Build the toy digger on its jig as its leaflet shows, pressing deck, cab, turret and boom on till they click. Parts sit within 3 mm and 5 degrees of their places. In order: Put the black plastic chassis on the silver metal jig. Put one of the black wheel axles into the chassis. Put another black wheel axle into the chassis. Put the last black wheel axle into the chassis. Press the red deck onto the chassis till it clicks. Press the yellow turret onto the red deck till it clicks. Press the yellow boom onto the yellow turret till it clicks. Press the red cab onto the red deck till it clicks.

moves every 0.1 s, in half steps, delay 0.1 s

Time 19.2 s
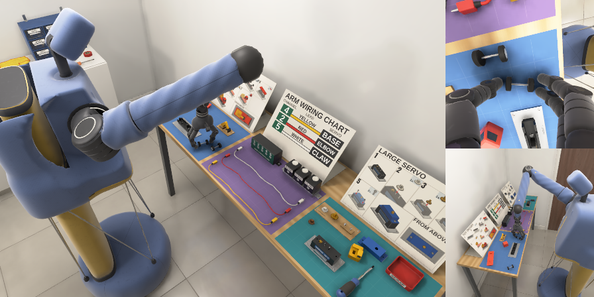C544 R476780558498600499406498465068t500454677i515544678m485544678e519627485

Rt500504500i500496500m500496500
Rt500505500i500490500m500495500
Rt500505500i500495500m500495500
Rt500505500i500494500m500495500
Rt500505500i500496500m500495500
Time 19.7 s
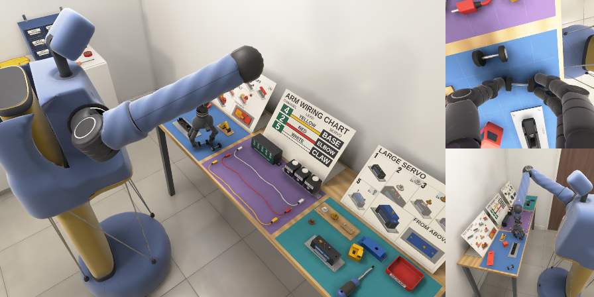C544 R476780558498600499406498465057t500459677i515538678m485540678e519627485

Rt500502500i500498500m500499500
Rt500505499i500495499m500496499
Rt500509498i500492498m500493498
Rt500512497i500490498m500490498
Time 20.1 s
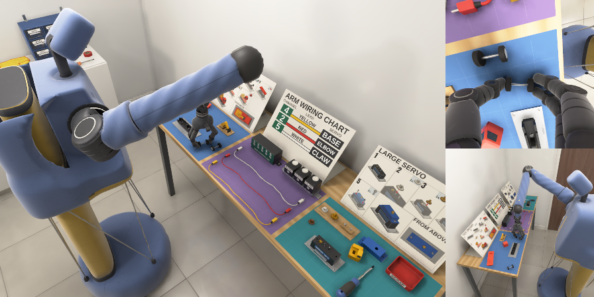C544 R476780558498600499406498465050t500463677i515535678m485536678e519627485

hold
Rt500512497i500490498
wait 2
R495476503500498500500
R491454509500496500500
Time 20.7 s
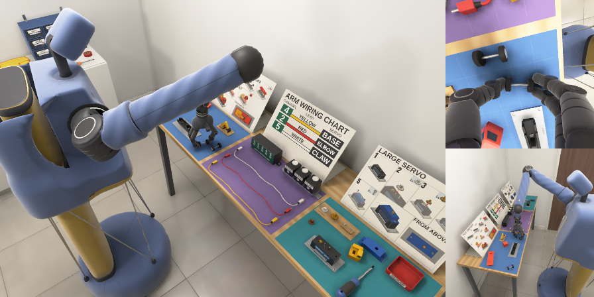C544 R476780558498600499407498464049t500463676i515534678m485535678e518626485

R476442531500494500500
R459446554500490500500e473466542
R444456573500486500500e464472569
R435470585500484500500e461484584
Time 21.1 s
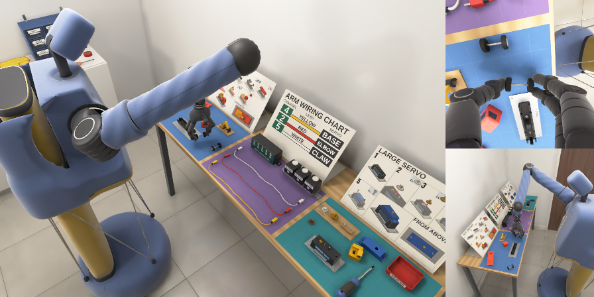C544 R470769566498600499409498459049t500463676i515534678m485535678e512618493

R432480589500484500500e460494590
R432486589500484500500e460500590
R431490587500484500500e458506591
R431496587500486500500e456510587
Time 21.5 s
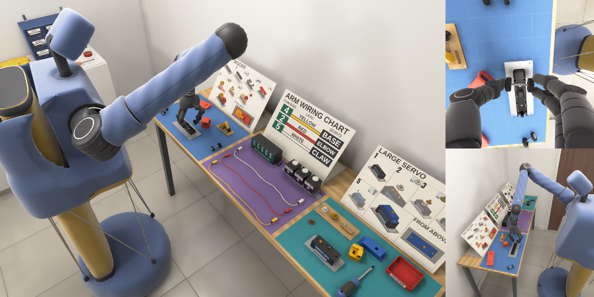C544 R455765586499600498415498448049t500463676i515534678m485535678e503617513

R436508580501488502500e458518582
R446518568503488501500
R465528544502492499500
R481532524502496499500
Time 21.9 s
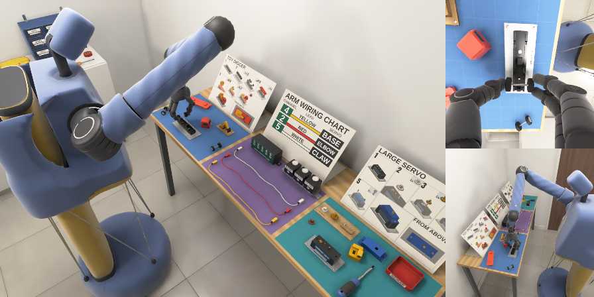C544 R443767602499600498420498440049t500463676i515534678m485535678e494621529

R493522508
hold
hold
hold
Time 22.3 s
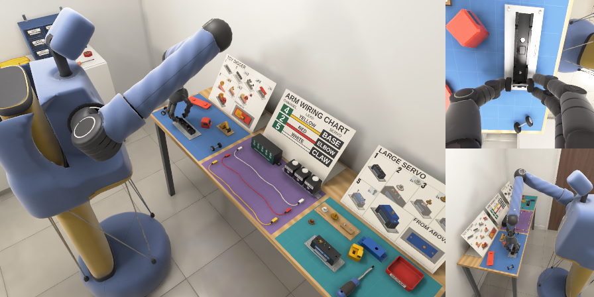C544 R442772603499600499420498439049t500463676i515534678m485535678e494624531

hold
R497502499
R497506499
R497508499
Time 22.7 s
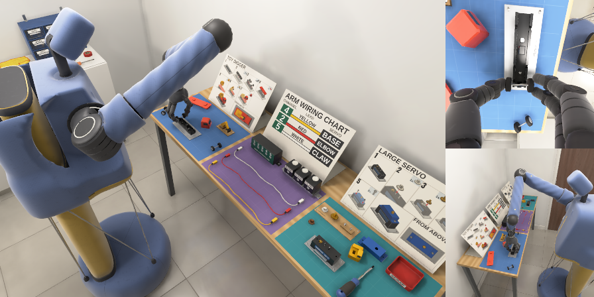C544 R442772603499600499420498439049t500463676i515534678m485535678e494624531

R497508499
R498508501
R498508501
R498508501
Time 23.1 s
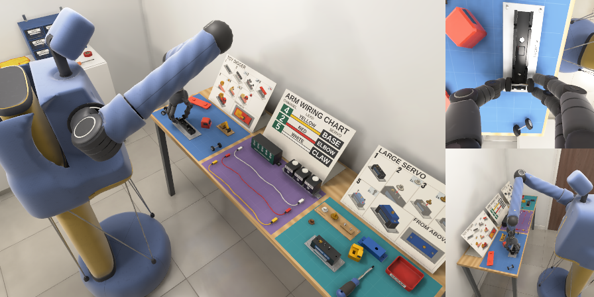C544 R442774603499600499420498440049t500463676i515534678m485535678e495626532

R497510499
R497510499
R497508499
R498508501
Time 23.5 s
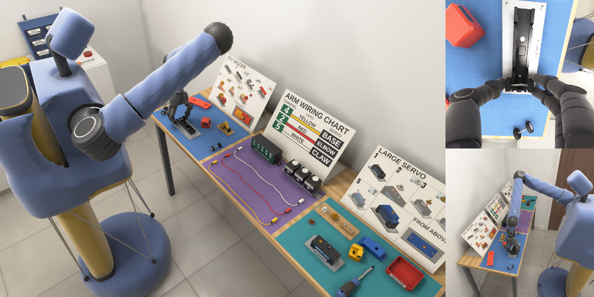C544 R442777603499600499420498440049t500463676i515534678m485535678e495628533

R498508501
R497506499
hold
hold
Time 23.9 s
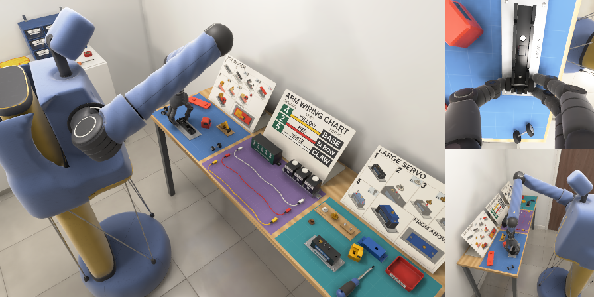C544 R442778603499600499420498440049t500464676i515534678m485535678e495629533

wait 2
R498498501t500506499i500495499m500496499e498498501
Rt500499500i500499500m500499500e498496501
Rt500498500i500501500m500501500
Rt500498500i500503500m500503500
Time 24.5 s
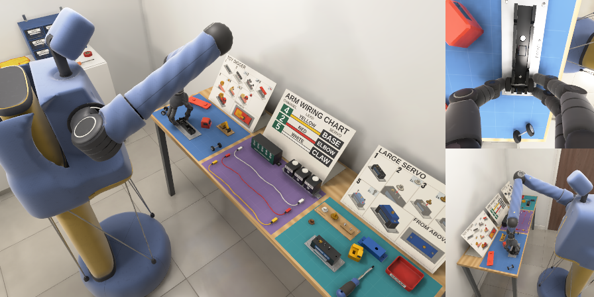C544 R442778603499600499420498440051t500461676i515535678m485536678e495628533

Rt500497500i500504500m500504500
Rt500497500i500504500m500504500
Ri500504500m500503500
hold
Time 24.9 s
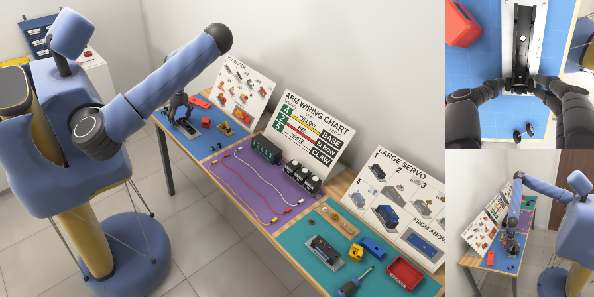C544 R442778603499600499420498440059t500459676i515539678m485540678e495628533

Rt500499500
R497494499t500496500i500504500m500504500
R496478502500498500500i500504500
R494464506500494500500
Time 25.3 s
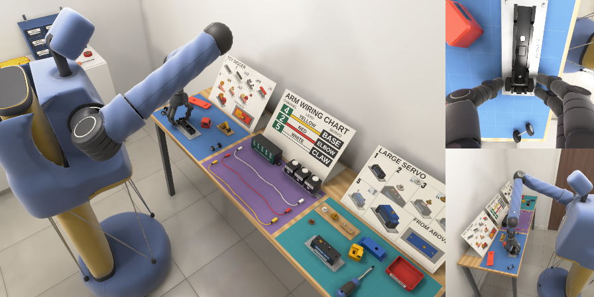C544 R442776603499600499421498439065t500456676i515543678m485543678e495627533

R479460520500484500500
R464464535500474500500
R454474545500468500500e452482542
R452486546500468500500e451486544
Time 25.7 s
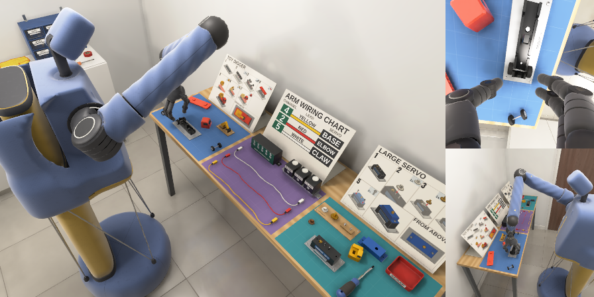C544 R435769610499600499432498426067t500455676i515544678m485544678e488621537

R452490546500466500500
R454492545500466500500
R454496545500468500500
R452498546501468502500
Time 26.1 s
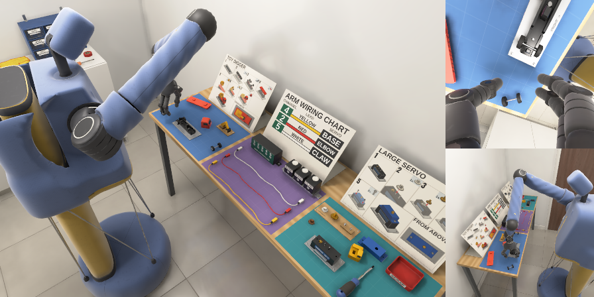C544 R426768620499600498453498412067t500455676i515544678m485544678e477620547

R450498547501468502500
R453500543500470500500
R463506536502476499500e470518532
R473510526502484499500e496536522
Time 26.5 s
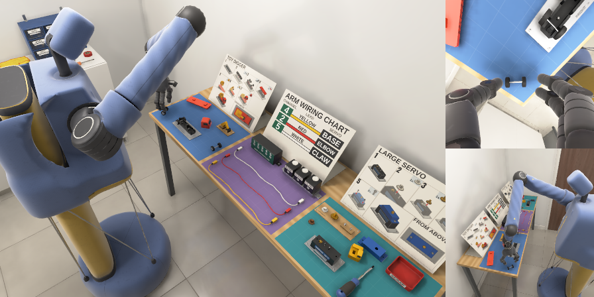C544 R416769629499600497473497404067t500455676i515544678m485544678e467621555

R486506512503492501500e507530510
Re507512501
R499496498500500500500
hold
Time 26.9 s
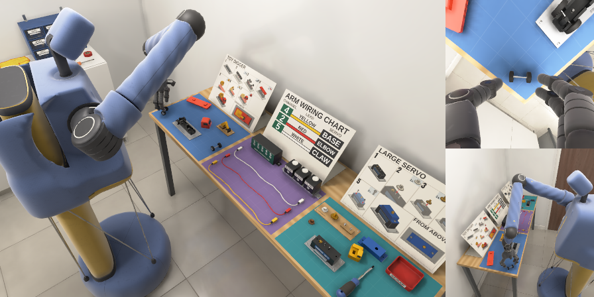C544 R414770631499600498477498403067t500455676i515544678m485544678e468625557

hold
hold
hold
R501498497
hold
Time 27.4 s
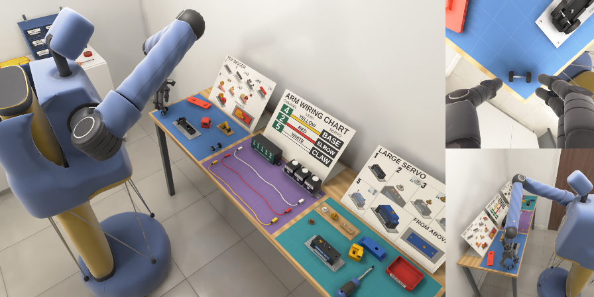C544 R415770631499600498477497403067t500455676i515544678m485544678e468625557

hold
hold
R499512498
R499524498502500499500
R499534498e520546507
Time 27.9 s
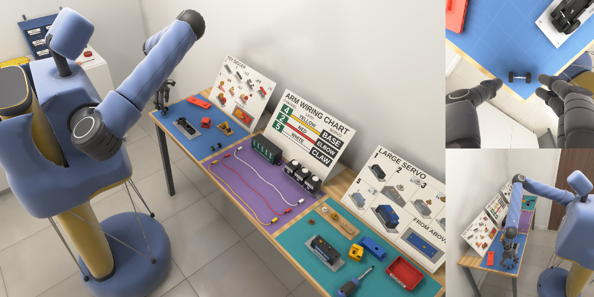C544 R415772631499600498477498403067t500455676i515544678m485544678e468627557

R498536496e531562506
R499534498e522552507
R497524499
R496510497
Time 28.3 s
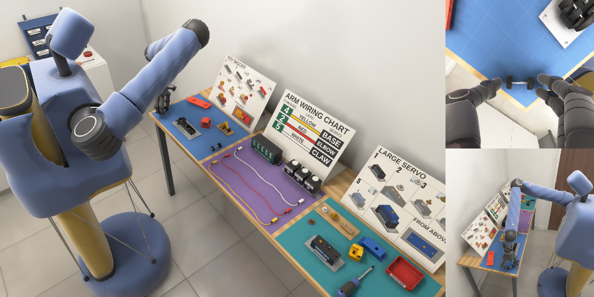C544 R415780631499600498477498403067t500455676i515544678m485544678e472636559

hold
hold
hold
Rt500504500i500496500m500496500
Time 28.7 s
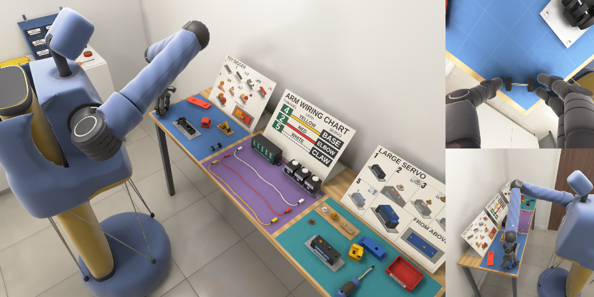C544 R415780631500600498477498403064t500456676i515543678m485542678e472636559

Rt500502500i500499500m500500501
Rt500504500i500497500m500497500
Ri500497500m500497500
Rt500505500i500495500m500495500
Rt500505500i500495500m500495500
Rt500505500i500495500m500495500
Rt500502500i500498500m500498500
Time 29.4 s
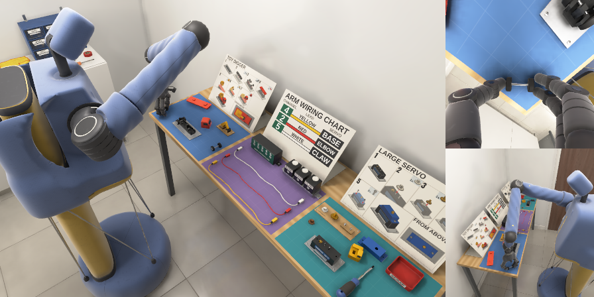C544 R415780631500600498477498403052t500462676i515537678m485537678e472636559

Rt500506499i500495499m500495499
Rt500510497i500492498m500492498
Rt500511497i500492498m500491498
Rt500512497i500491498m500490498
Rt500511498
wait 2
R501478497500504500500
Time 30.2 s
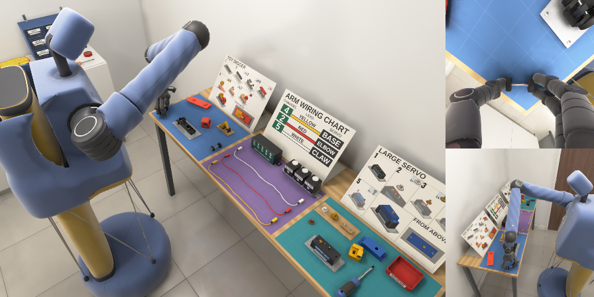C544 R415780631500600498477498403049t500464676i515535678m485536678e472636559

R505458493500508500500
R522448477500518500500
R537450460500526500500
R549462447500532500500
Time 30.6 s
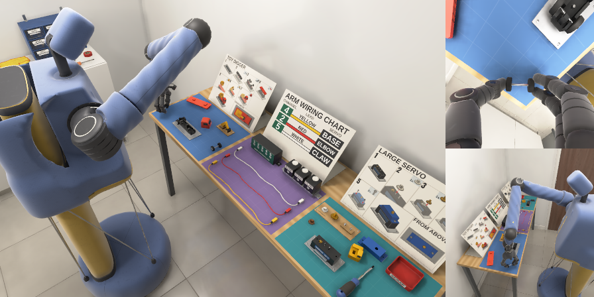C544 R418772627499600499467499406049t500464676i515535678m485536678e478631552

R555474438500534500500e560488438
R557486437498534501500e560494438
R558492439498536501500
R558496439499536498500
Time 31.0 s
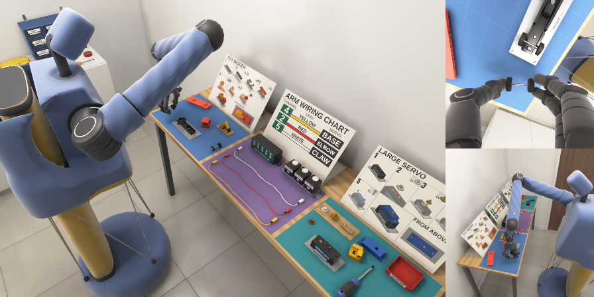C544 R430767614499600499444499417049t500464676i515535678m485536678e492629538

R557500437499534498500
R555504438497532499500
R549510444498528501500e541512446
R534516461500520500500
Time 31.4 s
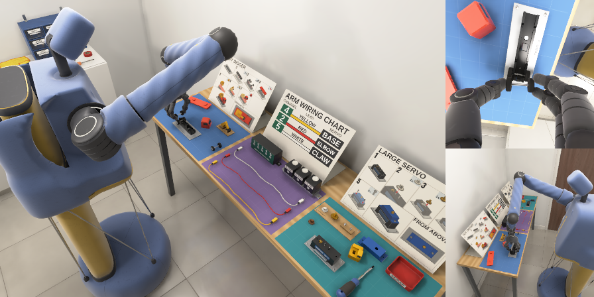C544 R443768601499600499425499434049t500464676i515535678m485536678e503631524

R520520478499512498500
R507514492
hold
hold
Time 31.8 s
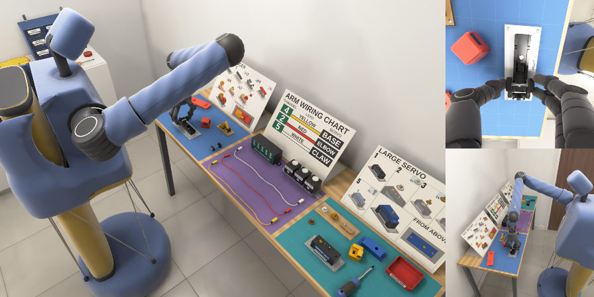C544 R447772597499600499420499440049t500464676i515535678m485536678e505633522

hold
hold
hold
R496498502
hold
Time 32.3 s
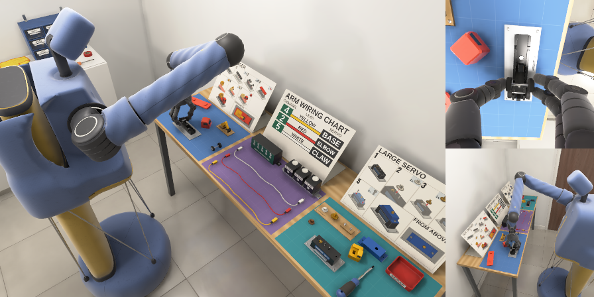C544 R447772596499600499420499440049t500464676i515535678m485536678e505633522

R496498502
hold
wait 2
R498502501
R499506498
